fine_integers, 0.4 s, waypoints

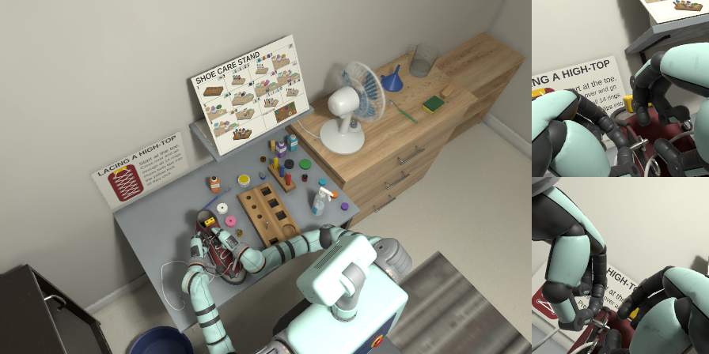R 573 93 155, 76 24 -61, 63 -1 78, 7, tips 15 26 90, 15 53 92, 5 37 62. L 581 116 147, 35 -63 -69, -86 8 -51, 0, tips 15 -32 91, 16 -44 93, 5 -38 54. Base. Camera -18 365 1505, 42 -36 -83, -62 -78 3
57333,9327,15490,16515,18377,10541,651,1470,2586,9023,1492,5324,9180,548,3670,6204,58128,11572,14685,16874,-22178,11849,0,1477,-3177,9078,1598,-4412,9253,546,-3766,5433,0,0,0

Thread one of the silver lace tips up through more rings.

57697,9505,15105,17025,18617,10281,705,1470,2574,9031,1489,5317,9173,547,3674,6218,57958,10985,14817,16866,-22163,11853,0,1496,-3650,8811,1708,-3923,8928,546,-3716,5499,3,-3,0
